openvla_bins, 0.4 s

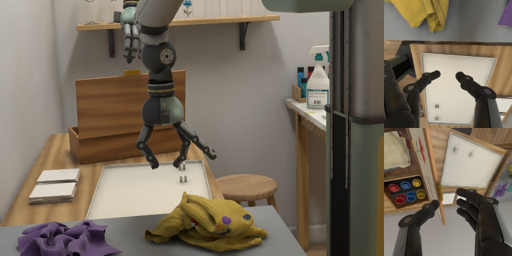R -185 -222 1860, -1 99 -17, 32 -16 -93, 34, tips 0 -26 145, 23 25 147, 0 25 146, -23 25 147. L -58 73 1351, 6 98 21, -100 6 -3, 30, tips 0 25 145, 23 -103 129, 0 -23 147, -23 -102 130. Base. Camera 511, -5 -98 -22

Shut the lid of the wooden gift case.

127 135 129 128 128 128 68 128 128 128 128 128 128 128 128 128 128 128 128 128 128 128 128 128 128 62 128 128 128 128 128 128 128 128 128 128 128 128 128 128 128
